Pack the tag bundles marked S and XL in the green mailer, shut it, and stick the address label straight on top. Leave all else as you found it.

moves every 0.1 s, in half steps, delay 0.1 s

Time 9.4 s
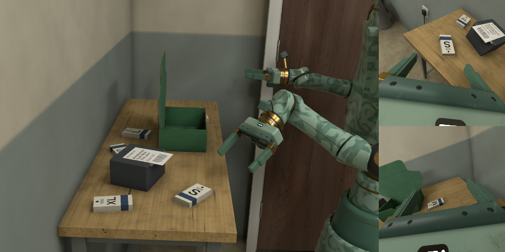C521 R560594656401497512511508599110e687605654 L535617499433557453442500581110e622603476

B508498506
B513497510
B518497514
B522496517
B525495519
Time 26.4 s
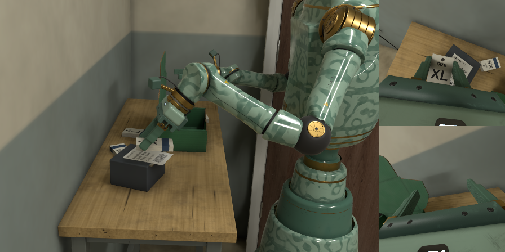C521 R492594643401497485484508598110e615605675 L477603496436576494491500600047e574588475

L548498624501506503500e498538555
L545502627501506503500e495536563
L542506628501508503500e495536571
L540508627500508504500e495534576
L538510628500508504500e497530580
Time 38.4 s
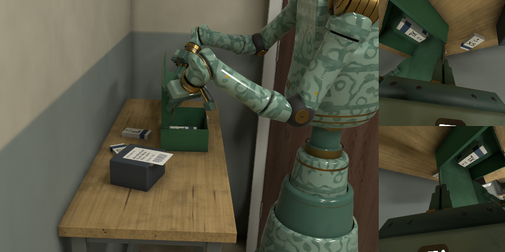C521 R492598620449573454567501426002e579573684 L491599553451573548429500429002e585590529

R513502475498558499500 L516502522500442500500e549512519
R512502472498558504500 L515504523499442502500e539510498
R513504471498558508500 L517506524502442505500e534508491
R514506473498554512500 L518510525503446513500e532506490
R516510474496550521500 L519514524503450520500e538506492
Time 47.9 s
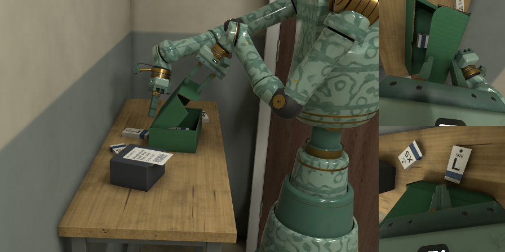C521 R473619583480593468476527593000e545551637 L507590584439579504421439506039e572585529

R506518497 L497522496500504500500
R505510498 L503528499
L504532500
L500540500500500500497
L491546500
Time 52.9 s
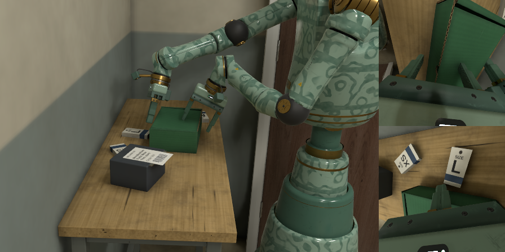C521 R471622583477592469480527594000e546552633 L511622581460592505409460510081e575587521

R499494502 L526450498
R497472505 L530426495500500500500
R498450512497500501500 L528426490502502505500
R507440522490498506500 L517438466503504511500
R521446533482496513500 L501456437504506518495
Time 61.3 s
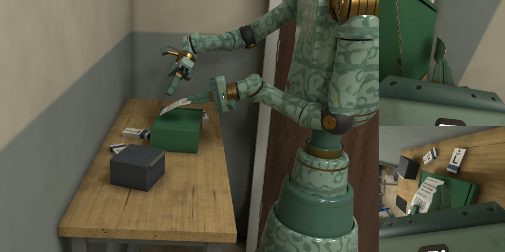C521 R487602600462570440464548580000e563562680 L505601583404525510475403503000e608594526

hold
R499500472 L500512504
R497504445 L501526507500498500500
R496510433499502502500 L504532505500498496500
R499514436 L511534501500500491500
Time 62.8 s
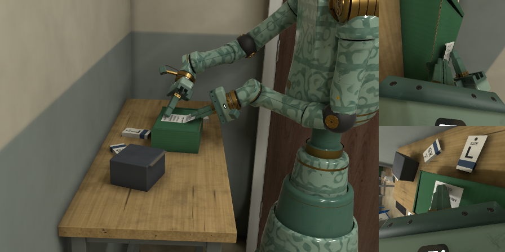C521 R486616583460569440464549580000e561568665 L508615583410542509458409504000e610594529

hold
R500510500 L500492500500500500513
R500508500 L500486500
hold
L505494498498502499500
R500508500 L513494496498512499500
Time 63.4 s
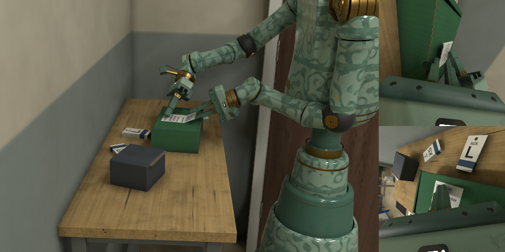C521 R486616583460569440464549580000e561568665 L508614583410543509458410504013e610594529

L521494490500524500500e496502433
L523490482497534501500e487498399
R500506500 L523484473495542502500
R500494500 L514478460489542503500
R504484500 L503474445485538503500
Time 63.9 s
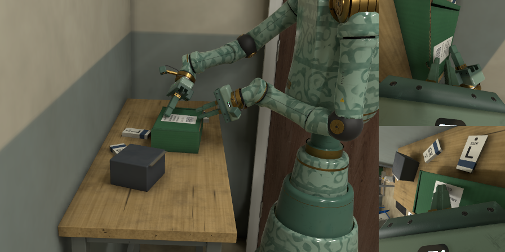C521 R486616583460569440464549580000e561568665 L514611580414543528460410516013e608594510

R526478498 L493466436481530502500
R547482495 L488458426477520501519
R545500496 L487452421474512502500
R530518498 L485452420474506502518
R514524498 L483458428476504503500
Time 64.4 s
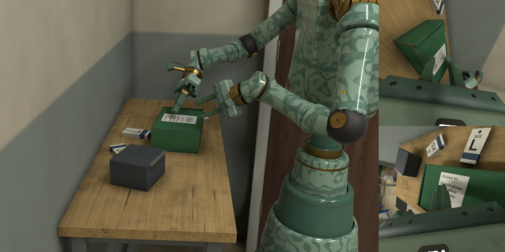C521 R493613582460570440464548580000e563569669 L513602562422548540468415541032e597582481

R505522498 L486466445480502503500
L492478471488500501500
R502506501 L497492489
R502496501
R506484501
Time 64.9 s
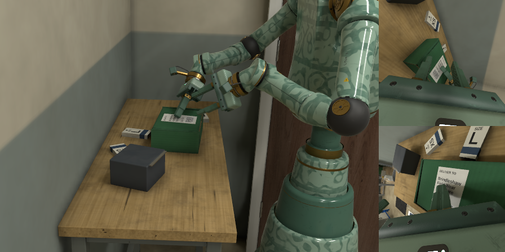C521 R495616582460569440464549580000e565571669 L510595551422552534470421554045e593574472

R526476498
R547480495
R547502495
R530520498
R513524497
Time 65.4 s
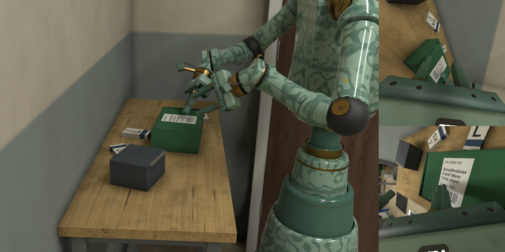C521 R502613581460570440464548580000e568572672 L510595551422552534470421554045e593574472

R503520499
R501510498
hold
hold
R502478501
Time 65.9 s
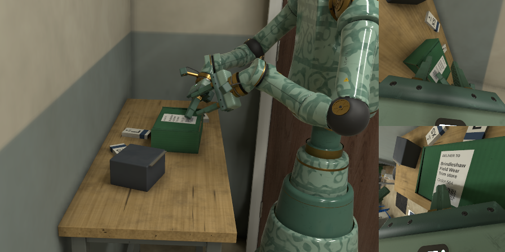C521 R504616581460569440464549580000e570573672 L510595551422552534470421554045e593574472

R501448507501500498517
R493424526e487474529
R490418546500500500540e490464542
R487422547500500500540e490460542
R491434536500498500514
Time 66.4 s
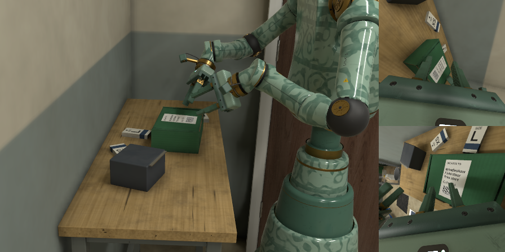C521 R503603586460570440465548580046e567568678 L510595550422552534470421554045e593574472

R496460521
hold
hold
hold
hold
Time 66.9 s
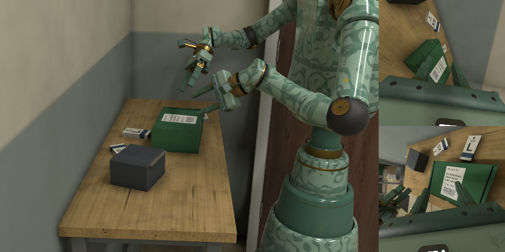C521 R501594591461570440464548580060e566563682 L510595551422552534470421554045e593574472

hold
hold
hold
hold
hold
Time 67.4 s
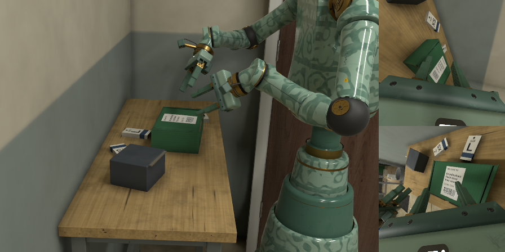C521 R501594591461570440464548580060e566563682 L510595551422552534470421554045e593574472

hold
hold
hold
hold
hold
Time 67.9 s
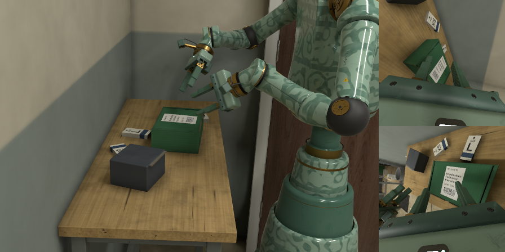C521 R501594591461570440464548580060e566563682 L510595551422552534470421554045e593574472

done
